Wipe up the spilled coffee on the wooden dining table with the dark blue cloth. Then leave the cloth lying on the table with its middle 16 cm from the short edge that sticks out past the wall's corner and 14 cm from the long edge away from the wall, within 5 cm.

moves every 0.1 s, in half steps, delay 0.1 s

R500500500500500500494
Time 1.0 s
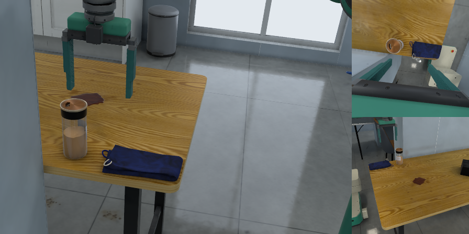C529 R461621492500600500599500484128e528539561

R508508502
R519518504500500500486
R535534505
R549546508500500500487
R557556510
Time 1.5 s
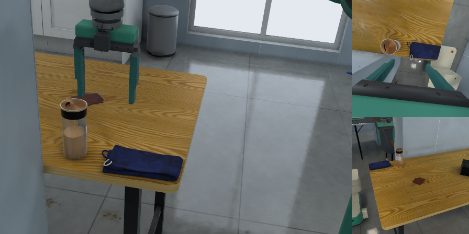C529 R466627493500600500599500485098e530541563

R563564511500500500490
R563570511
R557572510500500500493
R549578508
R539584508
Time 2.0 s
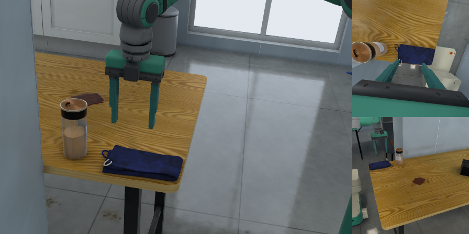C529 R483647496500600500599500484080e540552570

R529582504
R518576502
R508562502
R503546501500500500497
R501526502
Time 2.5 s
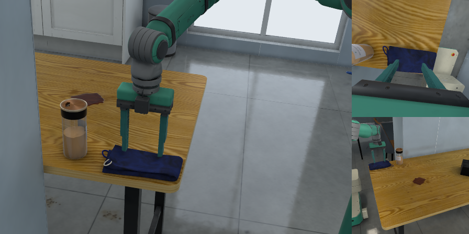C529 R487665496500600500599500484077e542563570

R500510500
hold
hold
hold
hold
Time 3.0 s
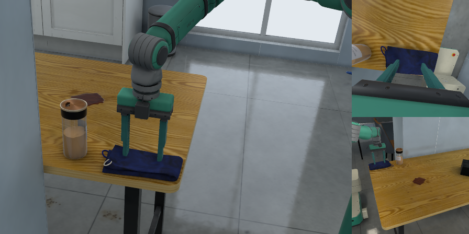C529 R487667496500600500599500484077e542564570

hold
R501504502
R502508503
R503512505
R502512503
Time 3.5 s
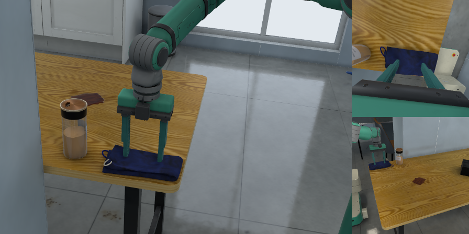C529 R488668497500600500599500484077e542564570

R502510503
R502510499498500501500
R501510497
R501510497
R499512498
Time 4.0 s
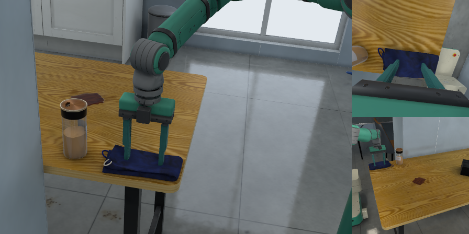C529 R488671498500600499599500484077e544567571

R499512498
R499512498
R501500502
hold
R502502503
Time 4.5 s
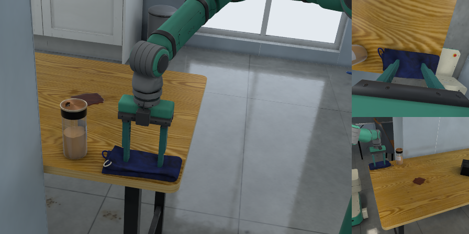C529 R488672497500600500599500485077e543567570

hold
hold
hold
R501504502502500499490
R501506502502500499490
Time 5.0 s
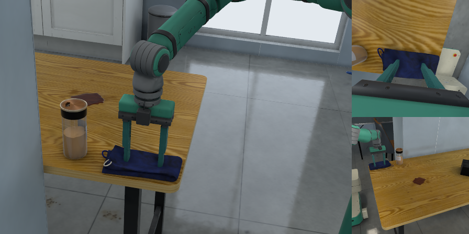C529 R488672497500600500599500485070e543567570

R500506500500500500490
R500504500500500500490
R500504500500500500490
R500504500500500500490
R503504501500500500490
